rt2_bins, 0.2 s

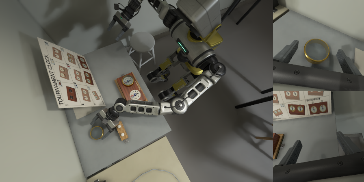R 443 -298 954, 81 14 -57, 18 -98 0, 87. L 764 206 856, 82 22 -53, 26 -97 0, 96. Base. Camera 595 317 1578, -17 -29 -94, -89 45 2

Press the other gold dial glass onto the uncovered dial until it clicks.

0 128 128 128 128 128 128 53 133 129 117 128 128 128 32 128 128 128
